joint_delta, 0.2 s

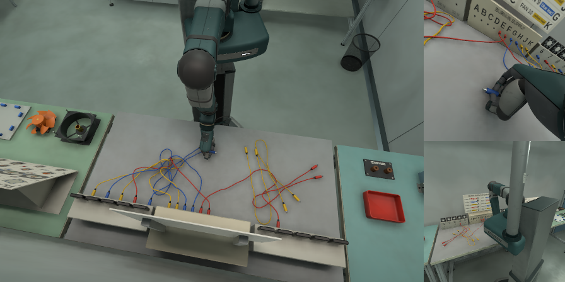R joints 18 77 130 -66 18, 388 -78 -4, 11 16 -98, 85 -53 1, 1, tips 17 34 106, 18 57 108, 7 44 67. Torso joints 867. Base. Camera 790 -132 943, -44 6 -90, 17 98 -1

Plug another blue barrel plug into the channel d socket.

R501531496442638499t500502499i500497499m500500500 B500500500
